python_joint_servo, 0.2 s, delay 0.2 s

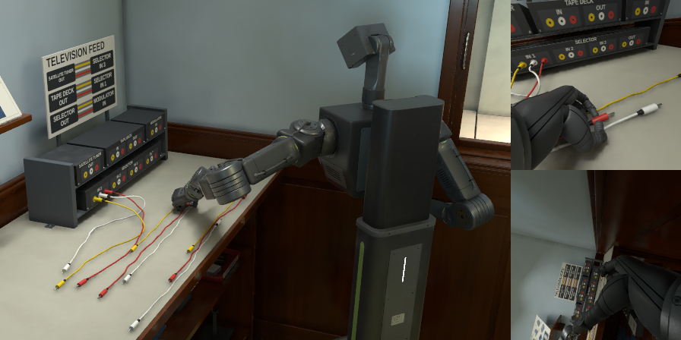R joints -49 10 7 126 131 -57 1, 243 -115 64, 2 86 50, 98 8 -18, 81, tips 13 -11 103, 18 89 104, 4 90 105, -10 90 102, -23 87 86. L joints 104 116 -131 126 -151 32 -81, 376 448 -1, 40 -37 -84, -69 -73 0, 2, tips 15 -27 90, 16 -47 92, 6 -37 55, -8 -34 50, -18 -33 46. Torso joints 630. Base. Camera -1489 1172 892, 83 -43 -36, -45 -89 3
right.servo_j([-0.847, 0.176, 0.114, 2.206, 2.291, -0.997, 0.017])
right.gripper.move(0.081)
right.move_thumb(0.013, -0.011, 0.103)
right.move_index(0.018, 0.089, 0.104)
right.move_middle(0.004, 0.090, 0.105)
right.move_ring(-0.010, 0.090, 0.102)
right.move_little(-0.023, 0.087, 0.086)
left.servo_j([1.815, 2.027, -2.284, 2.191, -2.628, 0.561, -1.415])
left.gripper.move(0.002)
left.move_thumb(0.015, -0.027, 0.090)
left.move_index(0.016, -0.047, 0.092)
left.move_middle(0.006, -0.037, 0.055)
left.move_ring(-0.008, -0.034, 0.050)
left.move_little(-0.018, -0.033, 0.046)
torso.move(0.630)
base.move(0.000, 0.000, 0.000)

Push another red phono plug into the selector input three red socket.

right.move_thumb(0.013, -0.010, 0.103)
right.move_middle(0.003, 0.090, 0.105)
right.move_ring(-0.011, 0.090, 0.102)
right.move_little(-0.024, 0.088, 0.086)
left.servo_j([1.790, 2.044, -2.193, 2.224, -2.525, 0.605, -1.483])
left.gripper.move(0.000)
left.move_thumb(0.015, -0.032, 0.089)
left.move_index(0.017, -0.042, 0.090)
left.move_middle(0.006, -0.037, 0.054)
left.move_ring(-0.008, -0.035, 0.049)
left.move_little(-0.018, -0.034, 0.044)
